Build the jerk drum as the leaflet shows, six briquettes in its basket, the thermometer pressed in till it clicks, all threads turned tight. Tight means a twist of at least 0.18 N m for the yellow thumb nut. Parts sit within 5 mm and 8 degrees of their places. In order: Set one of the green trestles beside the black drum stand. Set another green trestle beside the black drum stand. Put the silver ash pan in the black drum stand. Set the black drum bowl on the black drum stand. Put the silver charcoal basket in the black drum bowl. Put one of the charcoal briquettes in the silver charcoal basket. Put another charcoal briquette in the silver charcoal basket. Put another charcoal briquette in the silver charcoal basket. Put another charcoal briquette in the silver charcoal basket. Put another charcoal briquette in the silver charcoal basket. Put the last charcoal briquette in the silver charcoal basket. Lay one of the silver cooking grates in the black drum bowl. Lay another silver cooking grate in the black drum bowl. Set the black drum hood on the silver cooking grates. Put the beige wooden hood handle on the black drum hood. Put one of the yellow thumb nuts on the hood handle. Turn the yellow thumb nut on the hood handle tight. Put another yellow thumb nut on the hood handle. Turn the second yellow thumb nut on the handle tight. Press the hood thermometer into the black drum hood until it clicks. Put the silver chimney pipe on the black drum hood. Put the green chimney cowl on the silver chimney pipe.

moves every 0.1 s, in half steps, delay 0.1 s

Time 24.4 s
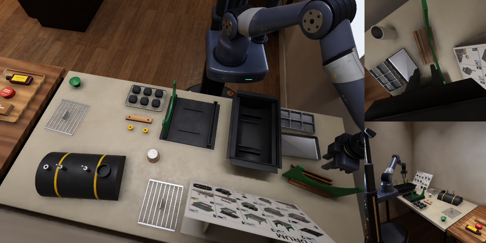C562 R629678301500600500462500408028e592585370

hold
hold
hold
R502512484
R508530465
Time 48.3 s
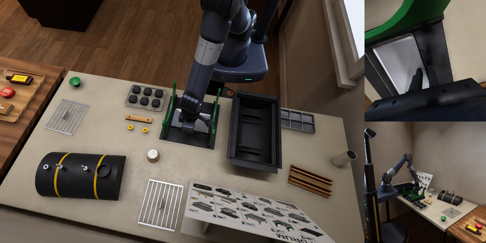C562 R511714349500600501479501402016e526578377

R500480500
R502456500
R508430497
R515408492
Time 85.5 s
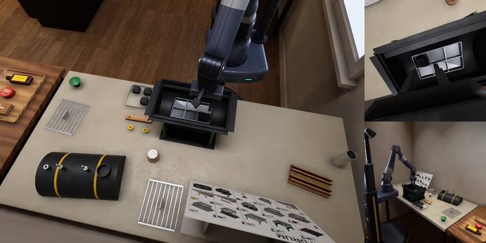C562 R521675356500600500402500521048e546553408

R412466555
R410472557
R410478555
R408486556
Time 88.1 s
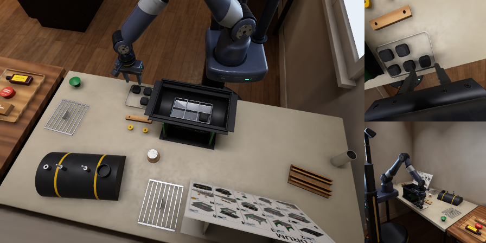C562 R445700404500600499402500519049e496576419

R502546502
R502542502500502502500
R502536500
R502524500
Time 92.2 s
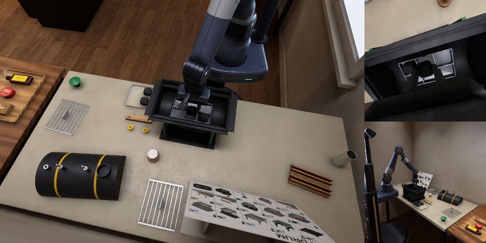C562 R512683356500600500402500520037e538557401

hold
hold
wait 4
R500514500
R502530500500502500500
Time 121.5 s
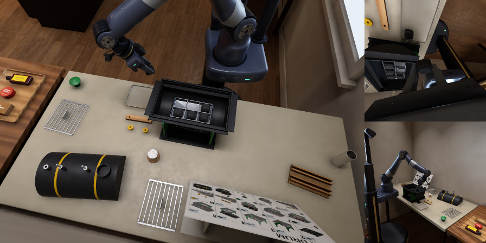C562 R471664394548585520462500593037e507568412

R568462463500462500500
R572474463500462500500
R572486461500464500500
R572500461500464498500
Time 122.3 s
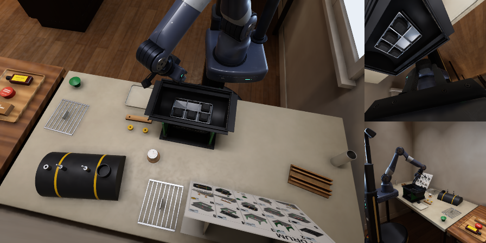C562 R501658378529585544417499556037e530559403

R553552471500464500500
R545556476498462498500
R534558482498466498500
R519562490500478500500
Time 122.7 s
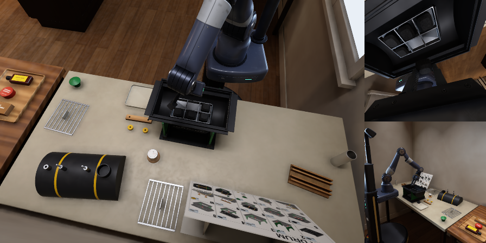C562 R513669371516585551405500530037e534562395

R504560498500490500500
R498540500
R500516502
R500504502
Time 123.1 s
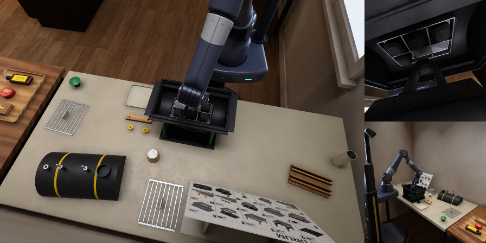C562 R515681369511585552402500520037e533566387

hold
hold
hold
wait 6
R500514500
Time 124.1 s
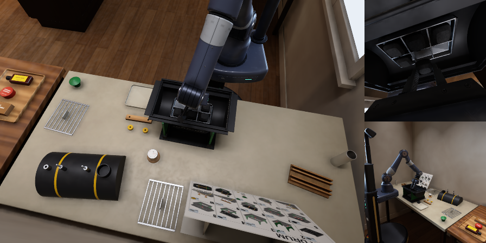C562 R515682369511585552402500520037e533567387

R498530500
R498534500500502500500
R500530500
R500524502
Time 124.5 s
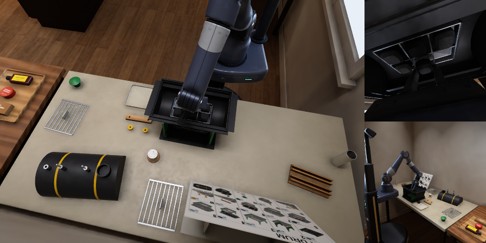C562 R515688369511585552402500521037e531569384

R500514502
R500506502
hold
hold
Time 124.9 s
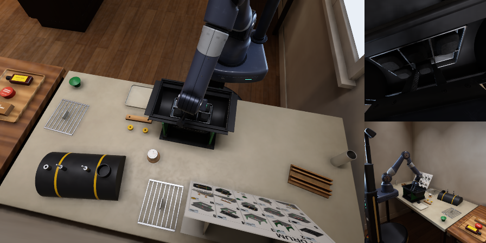C562 R515691369511585552402500521037e530571382

R500500500500500500510
R500500500500500500507
hold
R500498502
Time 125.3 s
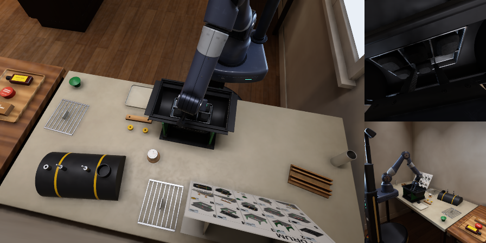C562 R515691369511585552402500521044e530572381

R500494502
R500474502
R500450502
R496428502500506500500
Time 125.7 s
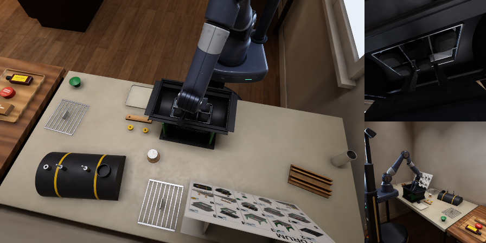C562 R515687369511585552402500521044e531570383

R491416505500514500500
R475422511500522500500
R458434517500532500505
R448446521502536500500
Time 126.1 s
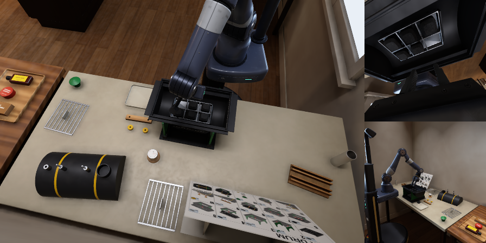C562 R511670371517585550406500533044e533563393

R440450522502536500500
R438458522500534500500
R436468524500536500500
R434478522500536500500
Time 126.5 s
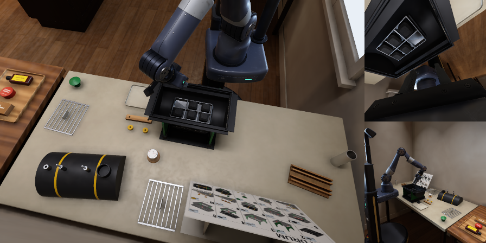C562 R498660375531585543418500558049e527561400

R434488520500536500500
R436500520500534500500
R436508520500534500500
R436518518500536500500
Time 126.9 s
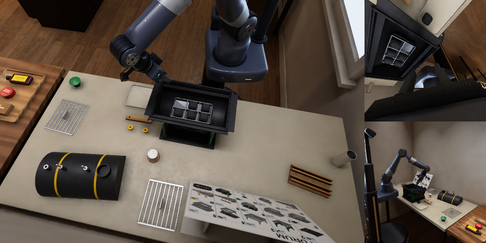C562 R483658380542585533437501578049e518564404

R438526518502536502500
R445536515502536502500
R451542512500534500500
R457550511498534500500
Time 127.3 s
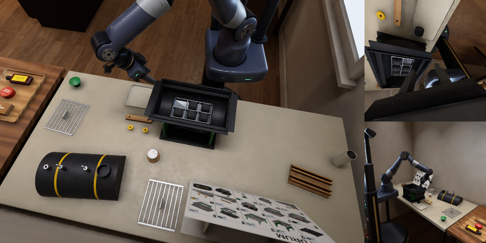C562 R470665383549585521461500592049e506571406

R465556510500536502500
R477560509500536502500
R487566506500536502500
R498572502500536500500
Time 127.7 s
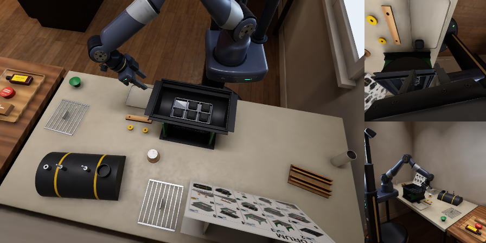C562 R463677385553585507487500599049e496579409

R506578501498534500500
R508572499498530502500
R508566499500528502500
R506544499500518500500
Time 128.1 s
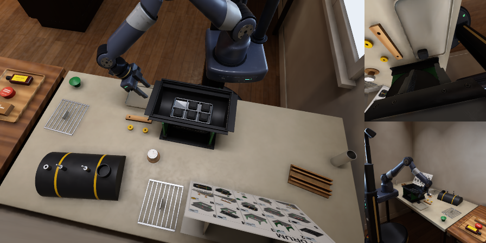C562 R463694385553585493512500599049e490585410

R504526500500510500500
hold
hold
R502498500
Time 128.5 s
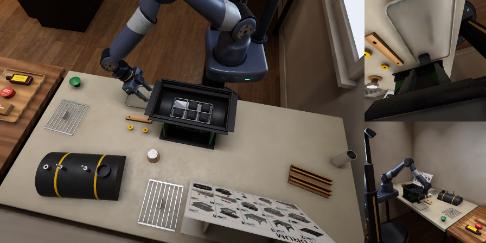C562 R464699385552585490519500598049e488588411

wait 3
R510514501
R520528500
R526536497
R526538495
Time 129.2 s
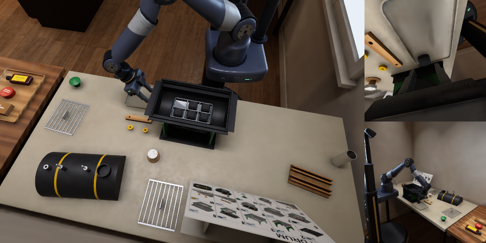C562 R466702385552585490519500598049e487589410

R526538495
R522534497
R516522498500502502500
R508510499
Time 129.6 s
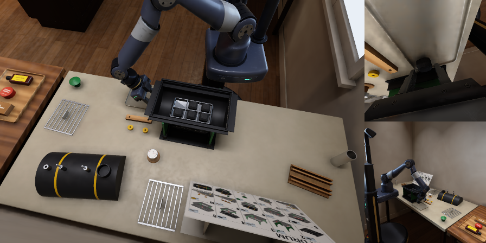C562 R471711384552585490519500598049e486592408

R502502500500500500500
hold
hold
R502498500500500500460
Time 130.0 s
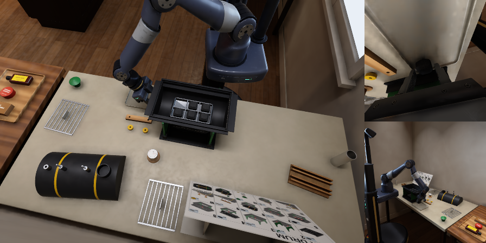C562 R472712384552585490519500598049e486593408

R502498500500500500460
R502498500500500500460
R502498502500500500461
R500496502
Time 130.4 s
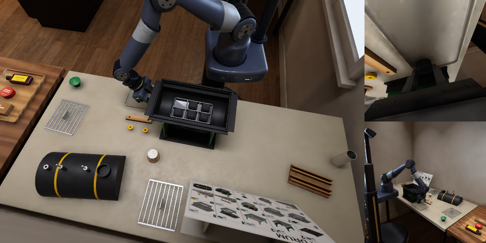C562 R472712384552585490519500598037e486593407

R490482503
R480466504
R474456505
R472452505
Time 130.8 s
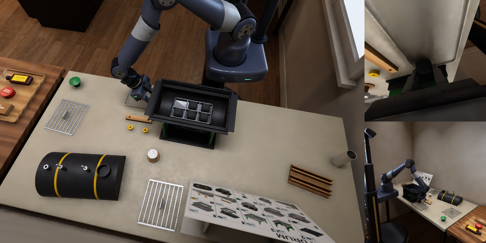C562 R470708384552585490519500598037e486591409

R472454505
R474454505500498500500
R482452504500488500500
R492448503500478500500
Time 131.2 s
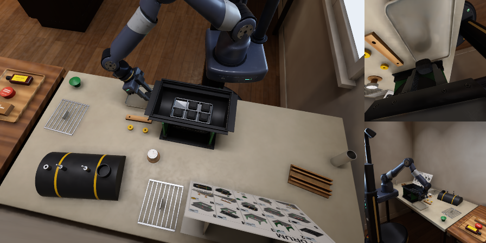C562 R464698385552585490519500598037e488587411

R494438501500468500500
R494430497500464500500
R497428494500462500500
R503428494500462500500
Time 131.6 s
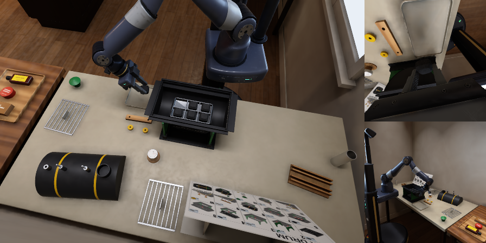C562 R461685385553585501497500600037e492583410

R511432491500462500500
R523436487500462500500
R533442486500462500500
R540448485502462498500
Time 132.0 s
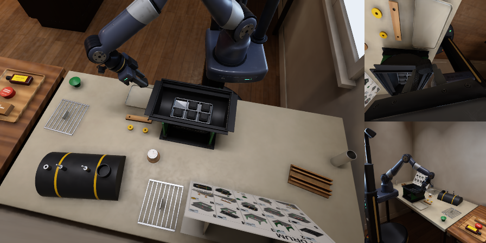C562 R464670383550585516468500595037e499577406

R548456484502462498500
R552464483500464500500
R556474483500464500500
R560486482500462500500
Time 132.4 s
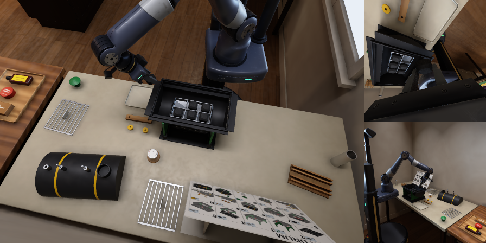C562 R473660380543585530443500582037e510570403

R562500482500462500500
R565512484500464500500
R563524484500464498500
R559534487500462498500
